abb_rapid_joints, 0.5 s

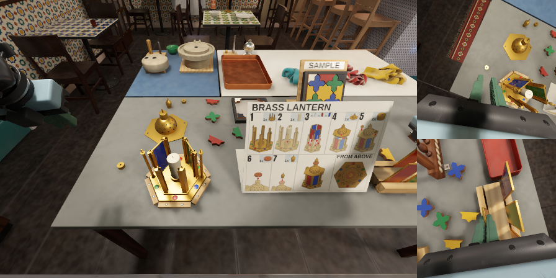R joints 117 63 -113 58 -103 74 90, 522 -686 123, 0 -42 -91, -100 0 0, 3. L joints 119 69 -79 123 -102 91 64, 479 335 286, 42 7 -90, 19 -98 1, 16. Torso joints 444. Base. Head 0 47. Camera 172 0 557, 68 0 -73, 0 -100 0
T_ROB_R: MoveAbsJ [117.2,62.9,-113.2,58.4,-103.5,73.8,90.3], vmax, fine, tool0;
T_ROB_R: g_MoveTo 3.4;
T_ROB_L: MoveAbsJ [118.6,68.6,-79.3,123.0,-101.7,91.4,64.5], vmax, fine, tool0;
T_ROB_L: g_MoveTo 16.3;
Set_torso [444.1];
Set_base [0.0,0.0,0.0];
Set_head [0.0,47.1];

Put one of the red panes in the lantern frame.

T_ROB_R: MoveAbsJ [130.2,65.8,-113.2,62.7,-104.7,82.7,80.1], vmax, fine, tool0;
T_ROB_R: g_MoveTo 0.3;
T_ROB_L: MoveAbsJ [118.3,68.6,-79.5,123.0,-101.9,91.1,64.5], vmax, fine, tool0;
Set_torso [445.6];
Set_base [0.0,-0.2,0.0];
